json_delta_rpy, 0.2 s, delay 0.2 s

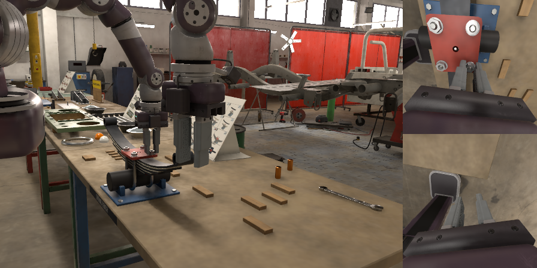R 343 -303 270, 1 1 -100, 35 -94 0, 28. L 496 217 148, 0 0 -100, 99 -13 0, 18. Base. Camera 60 -788 425, 51 83 -20, 85 -52 2

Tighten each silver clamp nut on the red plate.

{"left": {"grip": 0.30}}
